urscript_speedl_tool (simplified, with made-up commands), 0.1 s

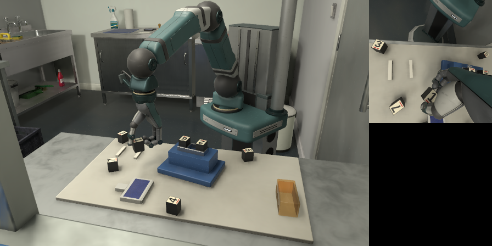R -151 401 743, -53 80 -29, 70 60 38, 21, tips 14 33 124, 23 68 95, 5 70 100. Base. Camera 1321, -1 41 91, 100 2 0

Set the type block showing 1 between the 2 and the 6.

speedl(in_tool([-0.023, 0.041, -0.083, 0.01, 0.74, 0.98]), a=5)
rq_move(238)
set_thumb([0.000, 0.000, 0.000])
set_index([0.000, 0.000, 0.000])
set_middle([0.000, 0.000, 0.000])
set_base([0.000, 0.000, 0.00])
